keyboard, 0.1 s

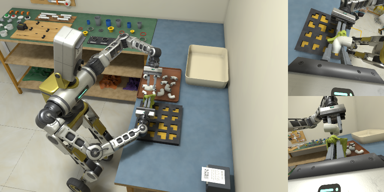R 7 1133 1035, 19 -21 96, 98 0 -19, 6. L 25 1092 1100, -12 77 -63, -99 -5 13, 27. Base. Camera 1292, -1 73 68, 100 2 0

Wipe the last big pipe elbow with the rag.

R> d1 r1 w6 x1 L> a2 f4 s10 q1 x26
